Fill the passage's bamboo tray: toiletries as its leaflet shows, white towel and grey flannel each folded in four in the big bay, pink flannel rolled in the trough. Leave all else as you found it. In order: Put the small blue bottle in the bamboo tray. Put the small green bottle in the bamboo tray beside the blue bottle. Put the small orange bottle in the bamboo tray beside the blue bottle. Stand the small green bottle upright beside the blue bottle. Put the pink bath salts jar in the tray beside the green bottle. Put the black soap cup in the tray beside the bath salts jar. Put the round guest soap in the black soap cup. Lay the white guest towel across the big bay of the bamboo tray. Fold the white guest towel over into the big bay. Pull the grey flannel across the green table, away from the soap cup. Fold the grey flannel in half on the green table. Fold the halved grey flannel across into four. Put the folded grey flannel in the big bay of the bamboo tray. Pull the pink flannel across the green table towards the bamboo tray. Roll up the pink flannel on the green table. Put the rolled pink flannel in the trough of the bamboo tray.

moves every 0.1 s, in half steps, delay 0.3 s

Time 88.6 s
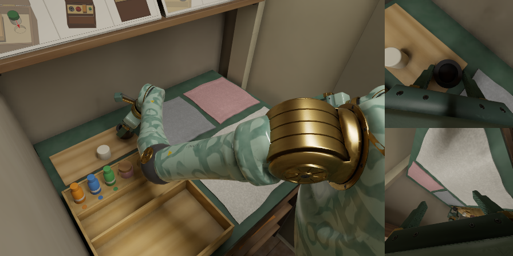C544 R596635400441570541505553416110e666637331 L444668420446582519534500594062e488615339

L501450496
L514436480499508499500e481494469
L536450454493524493500e470492434
L552472430493534490500e466492407
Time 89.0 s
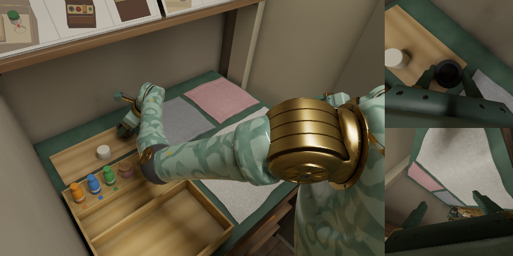C544 R596635400441570540505553416110e666637331 L444665420446582519534500594063e487615339

L559486420497530491500e475496396
L561498419506516497500e493508395
L561504425513500502500e514522403
L558506427515488505500e530532416
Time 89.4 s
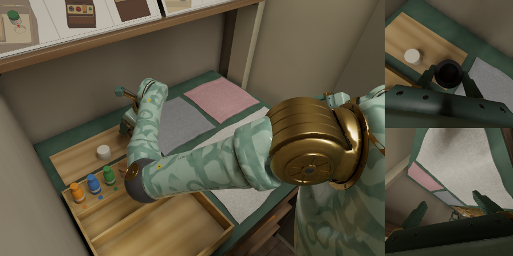C544 R596635400441570540505553416110e666637331 L450657411452584525547501588063e482613326

L555510427514478506500e541540430
L555512427504474504500e548542451
L556512426489474503500e554546475
L545510443484480501500
